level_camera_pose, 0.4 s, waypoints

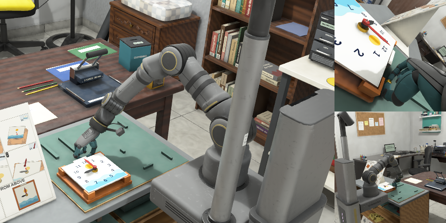R -181 967 1331, 0 100 0, -84 0 -54, 1, tips 15 29 90, 16 48 91, 6 37 55. Base. Camera 974, 5 49 87, 99 -10 0
R455742583500600500416500446001t500500500i500500500m500500500 B500500500

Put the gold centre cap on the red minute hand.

R456733581500600500416500446000t501503498i501496498m500500499
